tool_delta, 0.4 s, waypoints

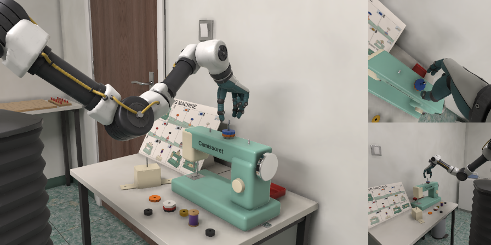R 144 249 1086, 0 100 0, 73 0 69, 55, tips 15 12 125, 24 82 126, 6 82 125, -10 40 66, -22 40 59. Base. Camera 559, 0 24 97, 100 -1 0

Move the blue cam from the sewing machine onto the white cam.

R500500548500499500501t500500500r500500500l500500500 B500500500
